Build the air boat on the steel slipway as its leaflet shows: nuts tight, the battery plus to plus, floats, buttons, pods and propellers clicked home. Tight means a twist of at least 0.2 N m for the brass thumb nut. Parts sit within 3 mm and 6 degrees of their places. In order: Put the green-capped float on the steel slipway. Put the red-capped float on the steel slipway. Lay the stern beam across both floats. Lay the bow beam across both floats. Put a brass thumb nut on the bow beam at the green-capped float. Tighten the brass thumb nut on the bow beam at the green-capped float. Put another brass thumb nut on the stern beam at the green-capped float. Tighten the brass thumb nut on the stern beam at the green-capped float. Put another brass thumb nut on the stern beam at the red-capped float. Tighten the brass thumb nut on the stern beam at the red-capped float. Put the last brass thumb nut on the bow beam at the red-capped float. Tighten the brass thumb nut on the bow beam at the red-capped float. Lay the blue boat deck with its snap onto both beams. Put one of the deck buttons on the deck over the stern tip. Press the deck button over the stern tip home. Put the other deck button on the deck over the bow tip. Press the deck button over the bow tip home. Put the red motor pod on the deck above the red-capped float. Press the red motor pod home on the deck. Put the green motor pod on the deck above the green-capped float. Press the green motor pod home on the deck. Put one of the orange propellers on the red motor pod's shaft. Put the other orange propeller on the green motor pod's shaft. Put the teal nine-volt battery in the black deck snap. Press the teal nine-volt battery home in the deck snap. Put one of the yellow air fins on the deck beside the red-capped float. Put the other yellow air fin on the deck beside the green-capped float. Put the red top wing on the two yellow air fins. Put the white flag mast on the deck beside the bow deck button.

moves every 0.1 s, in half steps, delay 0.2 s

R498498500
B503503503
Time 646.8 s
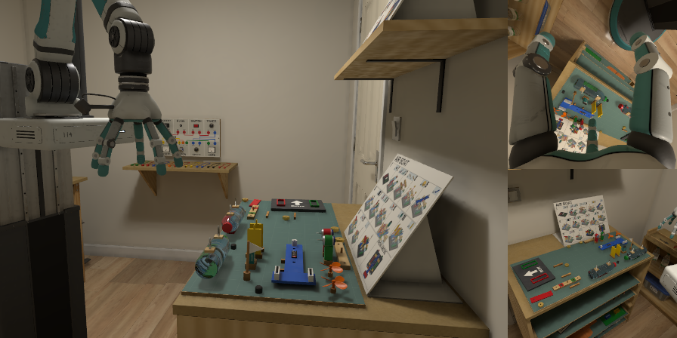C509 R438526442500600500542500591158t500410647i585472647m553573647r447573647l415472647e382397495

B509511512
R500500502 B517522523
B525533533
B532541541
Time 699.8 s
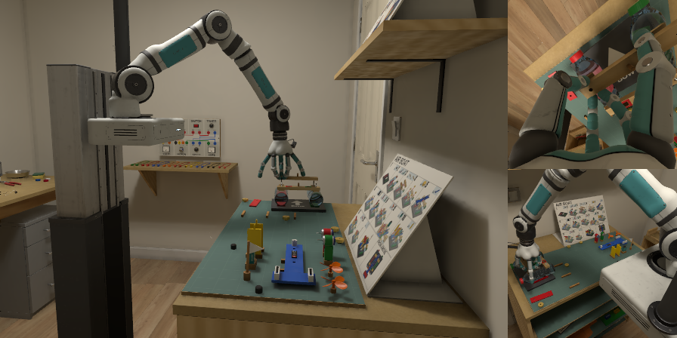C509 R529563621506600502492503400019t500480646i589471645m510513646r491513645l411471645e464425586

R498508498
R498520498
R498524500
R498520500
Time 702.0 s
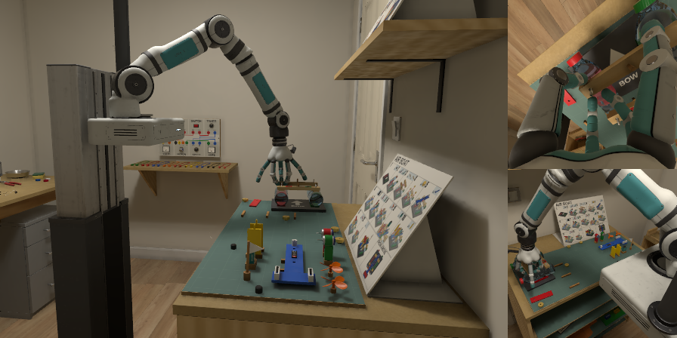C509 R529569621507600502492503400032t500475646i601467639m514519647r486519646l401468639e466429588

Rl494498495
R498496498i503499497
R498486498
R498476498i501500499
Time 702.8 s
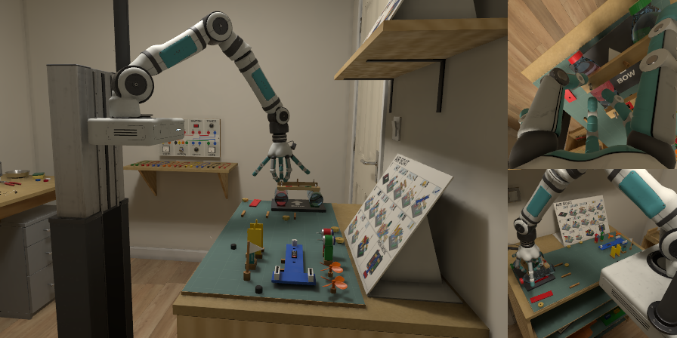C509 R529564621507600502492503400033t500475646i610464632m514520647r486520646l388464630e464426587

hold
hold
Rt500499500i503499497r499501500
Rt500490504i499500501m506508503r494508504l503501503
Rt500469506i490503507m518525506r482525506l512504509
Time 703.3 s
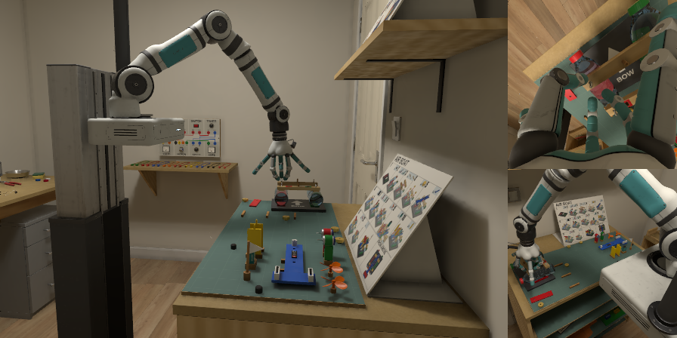C509 R529563621507600502492503400033t500475646i611464631m514520647r486520646l388464630e464425587

Rt500452504i481506513m530542504r470541504l521507515
Rt500448497i478507513m532544497r468544497l523507514
Rt500463494i484505509m523531494r477531494l516505509
Ri491503504l509503504
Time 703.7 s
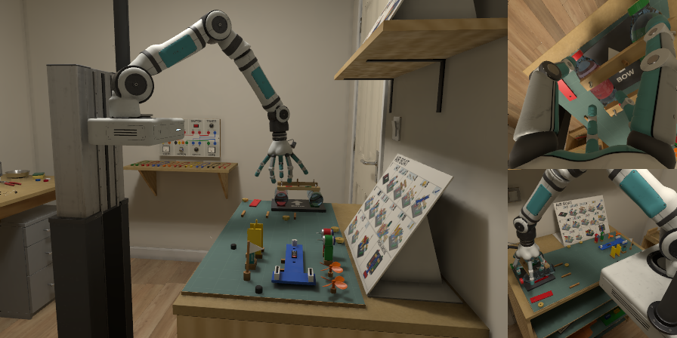C509 R529563621507600502492503400108t500437653i598468640m536550653r464550653l402468641e464425587

hold
Rt500498499
R496496500500498500500t500505500i498501500m499499499r500500499l502501500
R490484501500478500500t500509500i495502500m497496499r503496500l505502500
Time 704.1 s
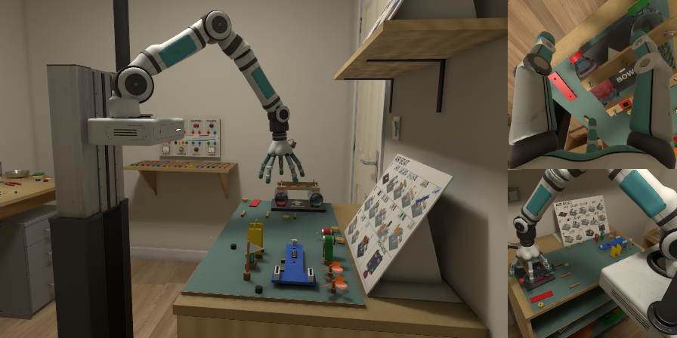C509 R529563621507600502492503400158t500410647i586472647m553572647r448572647l414472647e464425587

R480472502500456502500t500511500i492503500m495494500r505494500l508502500
R469472505500438502500t500510500i491503500m494493500r506492500l509503500
R461482508498426502500t500508500i490503500m494492500r506492500l510503500
R457490509498422502500t500506500i490503500m494491500r506491500l510503500
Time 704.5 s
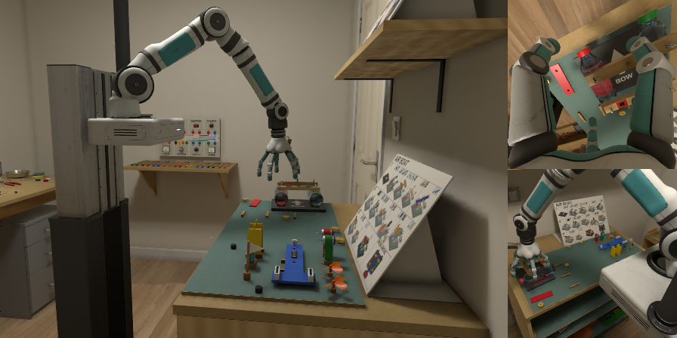C509 R526559622506600503515503401148t500420647i579475647m549567647r451567647l421474647e462423586

R457492507498422502500t500504500i490503500m494492500r506491500l510503500
R459494508498422502500t500504500i489503500m494491500r506491500l510503500
R457496507498422502500t500505500i489503500m494491500r506491500l510503500
R457498507498422502500t500507500i489504500m494491500r507491500l510503500
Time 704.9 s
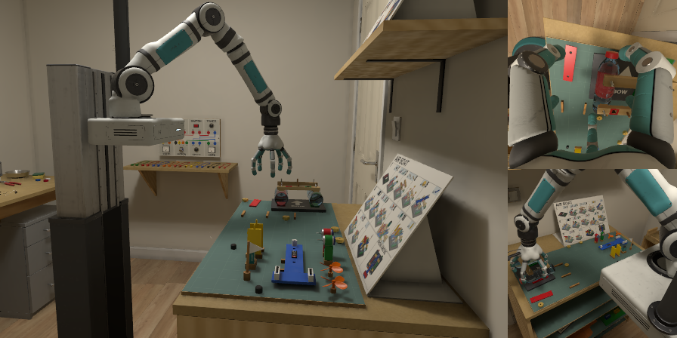C509 R517558624502600504567501426125t500428647i567478647m541557647r459556647l434478647e458419586

R457498509498422500500t500508500i489504500m494491500r507491500l510504500
R457500509498422500500t500508500i489504500m493491500r507491500l511504500
R457502507498422500500t500508500i489504500m493491500r507491500l511504500
R457504507498422500500t500508500i489504500m493491500r507491500l511503500
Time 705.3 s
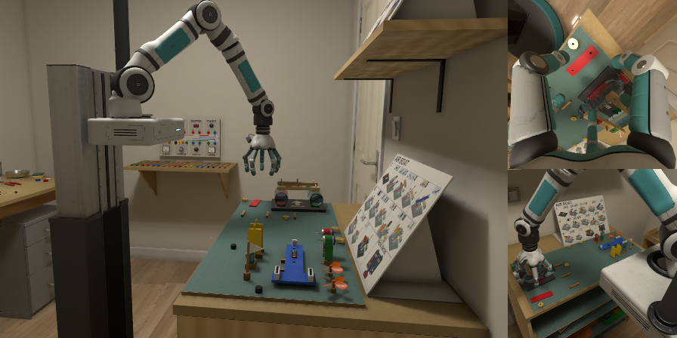C509 R508558626500600503597501476103t500436647i553483647m534546647r467546647l445482647e454417588

R459506510500422500500t500508500i489504500m493491500r507490500l511503500
R457510509500422500500t500509500i489503500m493490500r507490500l511504500
R459516508498422500500t500510499i489503499m493490499r507490499l511504499
R463528506498424498500t500511499i488503499m493490499r507490499l511504499
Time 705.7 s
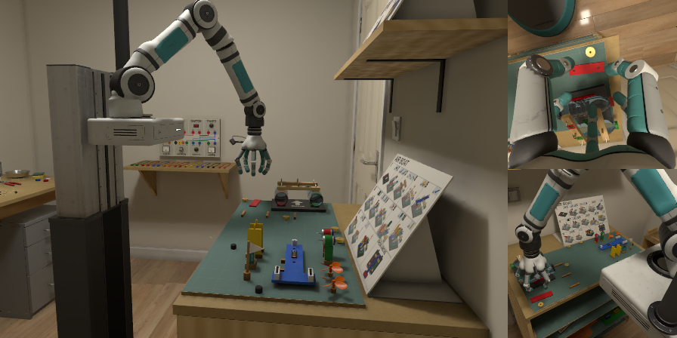C509 R500559629499600501594501535078t500446647i541487647m526536647r475535647l458486647e451415590

R467538505500430498500t500511500i489504500m493490500r507491500l512504500
R478538502500446500500t500511500i496501500m497496500r503496500l505501500
R490528501500464500500t500511500i496501500m497496500r503496500l505501500
R496516500500482500500t500511500i497501500l503501500
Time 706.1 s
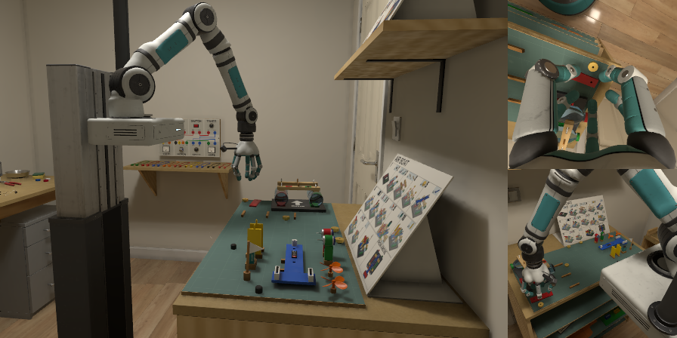C509 R492566630500600500562500579051t500460647i528491647m518524647r483524647l471491647e450417594

Rt500501499i496501499m497497499r502497499l504502499
R498498498t500504498i491503497m494492497r505492497l510503497
Rt500503500i500501500m500499500r500499500l501500500
Rt500503501i502500501m501501501r499501501
